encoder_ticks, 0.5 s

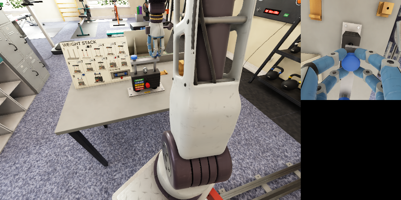R joints 33 19 96 0 66 163, 748 -287 1055, 0 0 -100, -96 27 0, 12, tips 19 -14 145, 18 14 146, -18 11 146, -18 -11 146. Torso joints 356. Base. Head -41 46. Camera 291 138 1329, 53 -45 -72, -65 -76 0
2420,2262,3136,2049,2798,3904,12,19,-14,145,18,14,146,-18,11,146,-18,-11,146,356,0,0,2048,1587,2572

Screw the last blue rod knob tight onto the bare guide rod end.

2420,2263,3134,2049,2801,3945,22,18,-20,145,18,19,146,-18,17,145,-18,-17,145,356,0,0,2048,1588,2572
